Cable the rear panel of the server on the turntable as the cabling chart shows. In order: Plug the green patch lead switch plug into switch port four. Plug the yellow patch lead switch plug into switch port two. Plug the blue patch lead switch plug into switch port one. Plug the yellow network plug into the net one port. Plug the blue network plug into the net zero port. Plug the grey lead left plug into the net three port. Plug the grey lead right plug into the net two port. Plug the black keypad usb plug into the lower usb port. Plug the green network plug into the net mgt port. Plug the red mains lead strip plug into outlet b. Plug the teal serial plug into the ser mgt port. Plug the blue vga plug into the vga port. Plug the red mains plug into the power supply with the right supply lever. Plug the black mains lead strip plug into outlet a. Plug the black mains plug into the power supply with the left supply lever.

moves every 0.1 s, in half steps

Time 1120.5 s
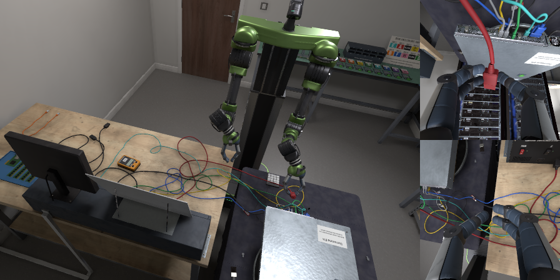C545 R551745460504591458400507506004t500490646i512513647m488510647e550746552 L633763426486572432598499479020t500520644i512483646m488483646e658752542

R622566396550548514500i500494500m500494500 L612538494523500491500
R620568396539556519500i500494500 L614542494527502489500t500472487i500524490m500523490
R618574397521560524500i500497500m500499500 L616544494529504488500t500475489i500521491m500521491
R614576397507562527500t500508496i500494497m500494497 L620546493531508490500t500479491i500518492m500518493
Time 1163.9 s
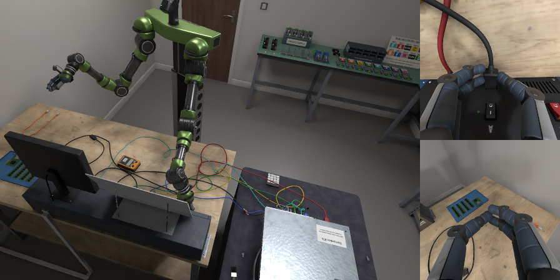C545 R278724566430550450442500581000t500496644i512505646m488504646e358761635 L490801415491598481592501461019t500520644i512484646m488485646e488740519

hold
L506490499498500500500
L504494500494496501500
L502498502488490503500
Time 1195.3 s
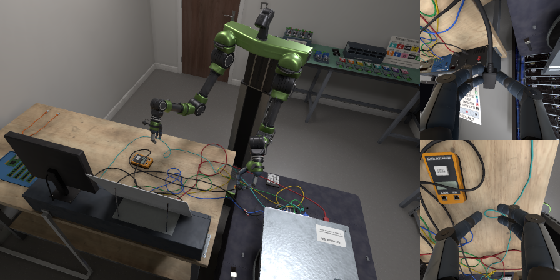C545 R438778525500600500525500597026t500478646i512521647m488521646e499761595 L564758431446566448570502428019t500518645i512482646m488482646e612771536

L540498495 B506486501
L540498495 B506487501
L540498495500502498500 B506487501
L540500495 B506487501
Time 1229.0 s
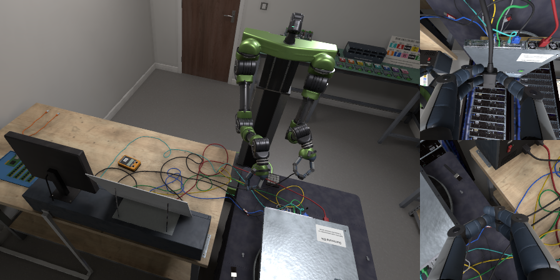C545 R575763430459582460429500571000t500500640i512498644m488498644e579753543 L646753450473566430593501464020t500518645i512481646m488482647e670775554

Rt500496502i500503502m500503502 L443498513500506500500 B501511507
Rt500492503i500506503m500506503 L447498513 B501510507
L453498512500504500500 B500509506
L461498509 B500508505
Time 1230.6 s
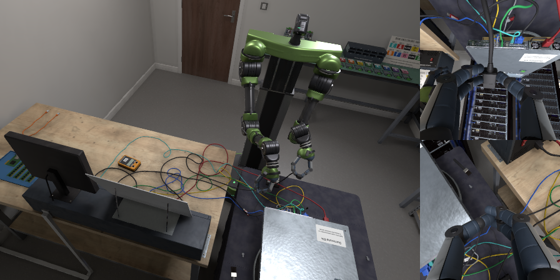C545 R587763426461582459427500569000t500501638i512499643m488499643e587753539 L644753451472566430593501464020t500518645i512481646m488482647e674774552

Rt500511494i500488494m500489494
R500498502t500505497i500494497m500494497
Rt500500501i500498500m500498500
Rt500494503i500503502m500503502
Rt500491504i500506503m500506503
R504502500500500504500 L514502496503498496500
R513512490502498514500t500492503m500505502 L544510482511492489500
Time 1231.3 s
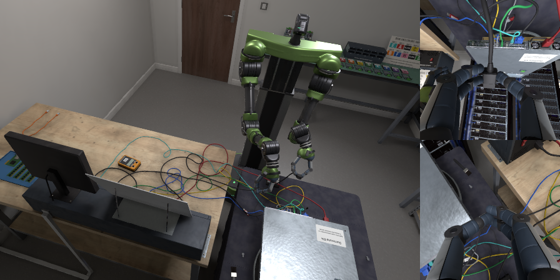C545 R587763426460582459427499569000t500496641i512503646m488503646e587753539 L644753451472566431593501464020t500518645i512481646m488482647e674774552

R526522481503496522500m500503501 L583518468522484479500
R539532473503496526500t500509496i500492496m500492496 L617528453531478476500
R545536470503494522500t500523487i500481489m500480489 L640532442539476475500
R549540470502494516500t500530480i500475484m500475484 L652536439543478476500t500478490i500520492m500520492
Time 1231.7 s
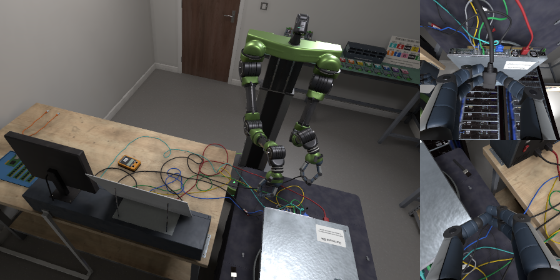C545 R592767422452578459427489567000t500497640i512501645m488501645e591751537 L660758444486578439596495472020t500518645i512481646m488482647e674772544

R547542470t500521487i500482489m500482489 L656534438546482480500t500475488i500522490m500522490
R547544470500496500500t500512493i500489494m500489494 L658534438547486486500t500472486i500525489m500524489
R545544470497498490500t500505497i500494497m500494497 L660532438545494490500t500469483i500527487m500527487
R543546473496500484500t500500499i500498500m500498500 L662532440544504495500m500526488
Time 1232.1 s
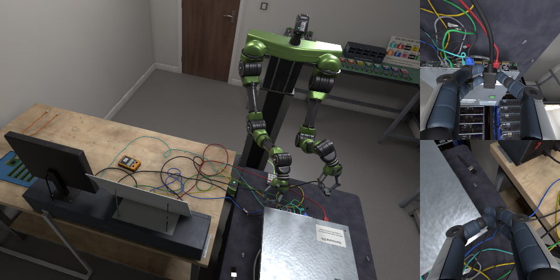C545 R599774417451577459426487566000t500500639i512499644m488499644e595747534 L685764434498592460597493479019t500518645i512481646m488482646e679766529

R543544473496504480500t500495503i500503502m500503502 L658536440540514499500
R541540475495506476500t500491504i500506503m500506503 L649544437536526502500
R534534480495506478500 L621556437529528503500
R522522485i500505502m500505502 L577568440
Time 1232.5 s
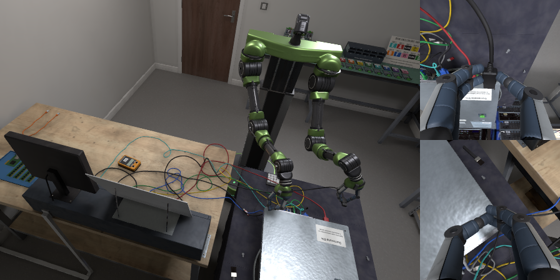C545 R606781412458581458426497568000t500496640i512503646m488502646e596744532 L708771425494598481595500468019t500518645i512481646m488482646e690758517

L536580445508512501500
Rt500503499i500497499m500497499 L504586447
Rt500517491i500485492m500485492 L490584453
Rt500528482i500476485m500476485 L485572460
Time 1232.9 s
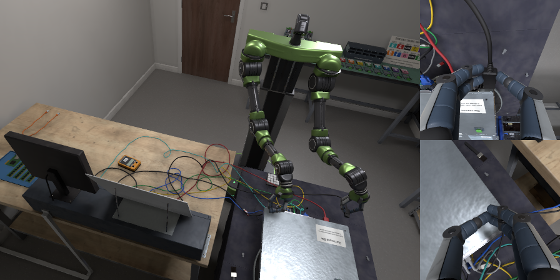C545 R608783411461582458427500568000t500496641i512502645m488502646e597743531 L713784416492599486593502463019t500518645i512481646m488482646e693754513

R498504502t500525483i500478486m500478486 L486554471
R499516504t500515490i500485491m500485491 L492532483
R499526504t500509495i500491495m500491495
R499530504t500503498i500496498m500496498
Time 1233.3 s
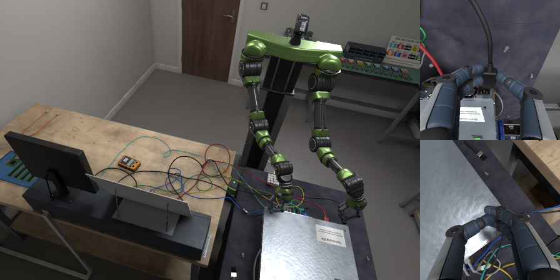C545 R608785411461582458427500568000t500500638i512499643m488499644e597743531 L712792412492599486593502463019t500518645i512481646m488482646e692753511

R499528504t500498501i500500501m500500501 L496498502
R499526504t500492504i500505503m500505503
R499530504t500492504i500505503m500506503
R499538504
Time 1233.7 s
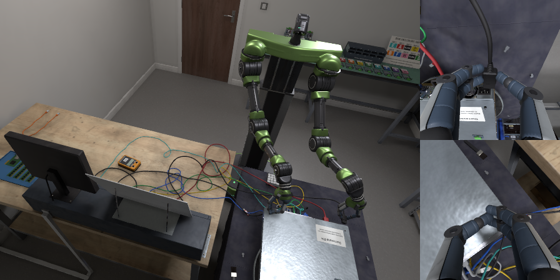C545 R608787411461581457427501568000t500497640i512502646m488500644e597743531 L711791412493599485593501463019t500518645i512481646m488482646e692753512

R499542504
Rt500494502m500506504
Rt500494502i500501500
R499540504t500494502i500500499m500507505
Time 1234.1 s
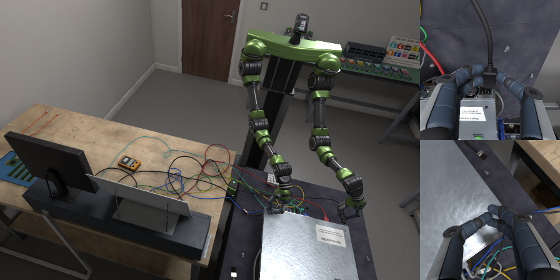C545 R608787411461581456427501568000t500495640i512505647m488500643e597742531 L711791412493599485593501463019t500518645i512481646m488482646e692752511

Rt500494502i500499499
hold
Ri500499500
Ri500498500 Lt500471485i500525488
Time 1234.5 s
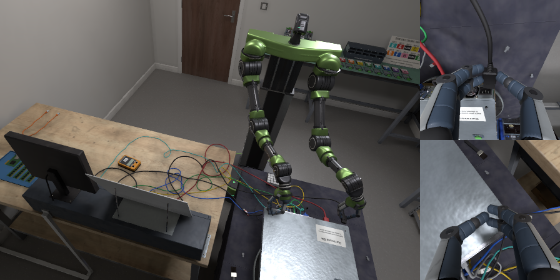C545 R608787411461581456427501568000t500490642i512504646m488500642e597742531 L711791412493599485593501463019t500518645i512481646m488482646e692752511

Rt500510495i500490496m500499502 Lt500477489i500521491m500521491
Rt500522486i500480489m500489496 L501502496t500479491i500519492m500519492
Rt500526482i500478486m500485493 L501504494t500475489i500522491m500522491
Rt500517489i500485491m500490497 Lt500472486i500524489m500524489
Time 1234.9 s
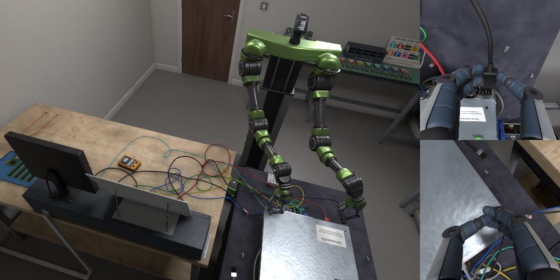C545 R607788411461581457427501568000t500498637i512496643m488498639e597742531 L711791412493599485593501463019t500519645i512482646m488482646e692752511

Rt500509495i500492495m500495501 Lt500469484i500527488m500526488
Rt500502499i500497499m500500505 L501502496
Rt500497502i500502501m500505507
Rt500491504i500507503m500509508
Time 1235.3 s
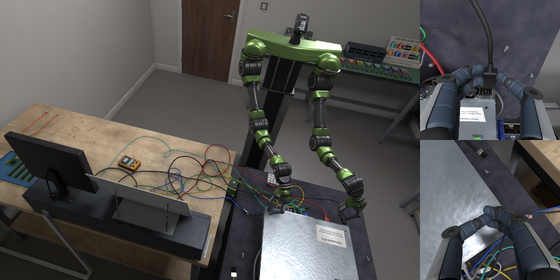C545 R608788411461581457427501568000t500495639i512498644m488499640e597742531 L712792412493599485593501463019t500518645i512482646m488482646e692752511

Rm500509508
Rt500493503
hold
Rt500504498i500496499m500504506 Lt500474488i500523490m500522490
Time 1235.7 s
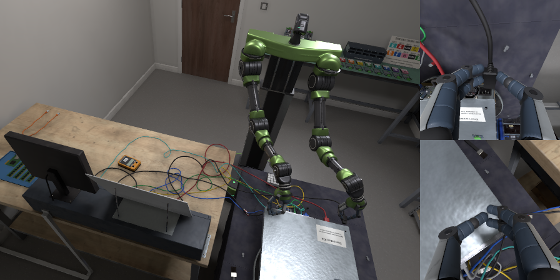C545 R608788411461581457427501568000t500488642i512503646m488500640e597742531 L712792412493599485593501463019t500518645i512482646m488482646e692752511

Rt500519490i500485492m500494500 Lt500475489i500522491m500522491
Rt500528481i500477485m500485494 Lt500472486i500524489m500524489
Rt500523484i500481488m500486495 Lt500469484i500526488m500526488
Rt500514491i500489493m500491499
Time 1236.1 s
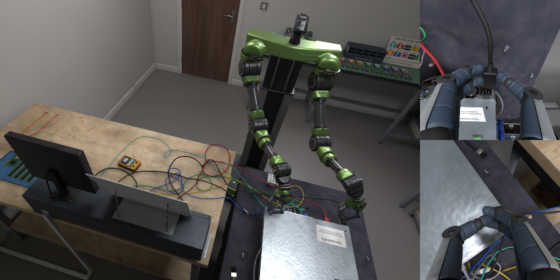C545 R607788411461581457427501568000t500497637i512496642m488498638e596742531 L711792412493599485593501463019t500518645i512482646m488483646e692752511

Rt500506497i500494497m500497503
Rt500501500i500499500m500501506 Lt500470484
Rt500496502i500503502m500506507 Lt500473487i500524490m500523490
Rt500492504i500507504m500509509 Lt500474488i500523490m500522490
Ri500507503 Lt500471486i500525489m500525489
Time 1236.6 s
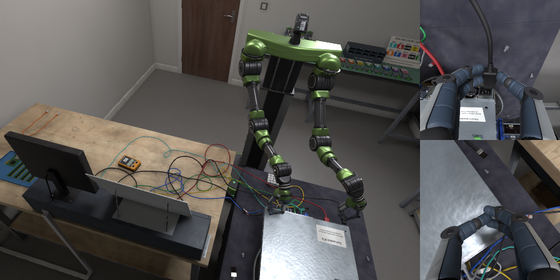C545 R608788411461581457427501568000t500493639i512499644m488499639e597742531 L712792412493599485593501463019t500519645i512482646m488482646e692752511

Rt500494503 Lt500469484i500527488m500526488
Ri500502501 Lt500473487i500524489m500523490
Rt500508496i500492496m500501504 Lt500478491i500519492m500519492
Rt500522487i500482489m500491498
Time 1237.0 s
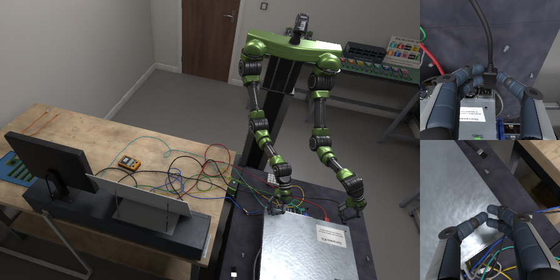C545 R608788411461581457427501568000t500489641i512502646m488499640e597742531 L712792412493599485593501463019t500519645i512482646m488482646e692752511

Rt500529480i500476484m500484493
Rt500521486i500483489m500487496 Lt500476489i500521491m500520491
Rt500512492i500490494m500492500 Lt500473487i500523490m500523490
Rt500505498i500495498m500498504 Lt500470485i500525488m500525489
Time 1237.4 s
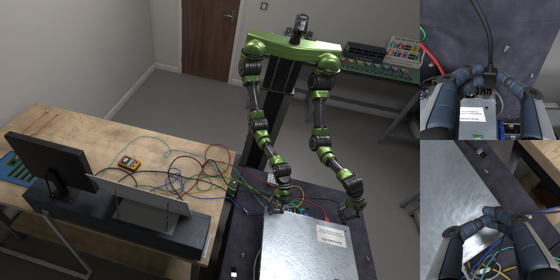C545 R607788411461581457427501568000t500498637i512496642m488498638e596742531 L711792412493599485593501463019t500519645i512482646m488483646e692752511

Rt500500501i500500501m500502506 Lt500469483i500526487m500526488
Rt500495503i500504503m500506508 Lt500472487i500523490m500523490
Rt500491504i500508504m500510509 Lt500475489i500521491m500521491
Lt500472486i500524489m500524489
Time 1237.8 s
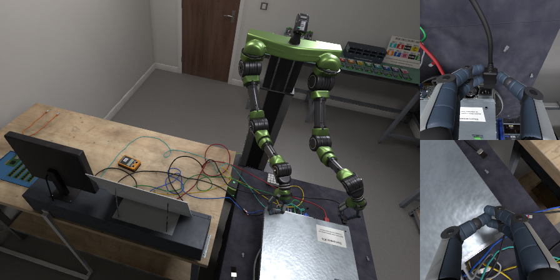C545 R608788411461581457427501568000t500494639i512498645m488499639e597742531 L712792412493599485593501463019t500519645i512482646m488483646e692752511

Rm500509508 Lt500469484i500526488m500526488
Ri500502501
Rt500509496i500492496m500502505
Rt500522488i500482490m500491499
